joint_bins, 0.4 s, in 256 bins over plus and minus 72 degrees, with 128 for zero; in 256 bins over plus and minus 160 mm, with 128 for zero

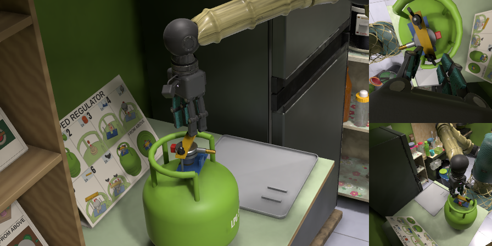R joints 137 19 55 86 136 82 -15, 752 -10 360, -1 0 -100, 90 -43 -1, 45. Torso joints 492. Camera 131 1133 1167, 41 -74 -53, -89 -45 -7

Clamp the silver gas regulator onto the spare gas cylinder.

118 133 144 128 115 137 52 66 128
